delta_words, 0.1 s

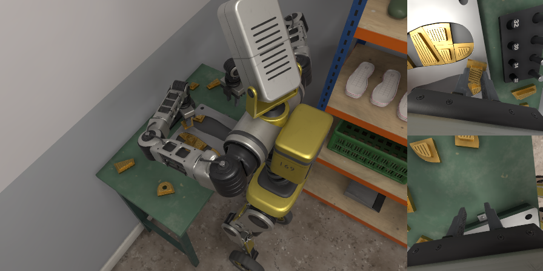R 44 1108 931, 0 100 -1, 68 0 -73, 39. L -163 1092 818, 0 100 1, -47 -1 88, 25. Base. Camera 1169, -7 83 56, 100 8 0

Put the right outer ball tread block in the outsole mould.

R right 19 away 56 ccw 21 L right 36 up 1 away 12 cw 21 close 6 B500500500
